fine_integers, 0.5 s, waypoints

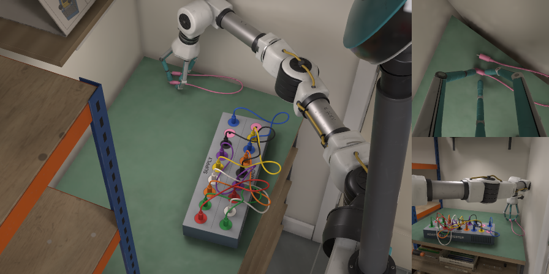R 720 -608 23, 23 2 -97, -97 -8 -23, 25, tips 0 -19 200, 17 9 200, -16 9 200. Base. Camera 99 602 1486, 24 -56 -79, -92 -39 -1
72018,-60849,2337,-21809,20067,-2327,2486,0,-1881,19964,1654,936,19954,-1624,923,19976,0,0,0

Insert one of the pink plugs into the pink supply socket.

72550,-60966,859,-21733,19796,-2647,2583,0,-2026,19959,1698,974,19905,-1657,932,19985,2,-26,-5
